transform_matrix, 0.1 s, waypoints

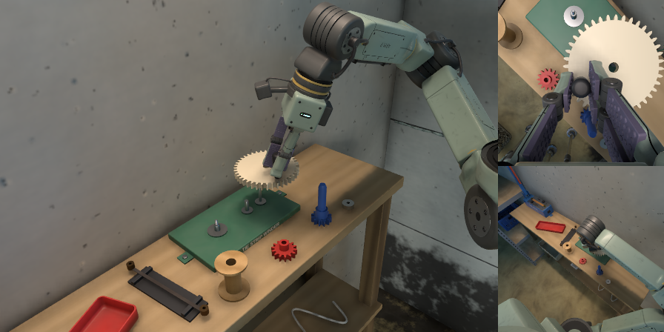R 562 198 152, 26 26 -93, 71 -70 0, 17. Camera 121 677 552, 62 -58 -53, -71 -71 -6
matrix: 0.653 0.712 0.258 0.562 0.664 -0.702 0.259 0.198 0.365 0.002 -0.931 0.152; gripper: 0.017

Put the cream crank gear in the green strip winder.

matrix: 0.644 0.718 0.263 0.583 0.668 -0.696 0.263 0.273 0.372 0.006 -0.928 0.140; gripper: 0.000
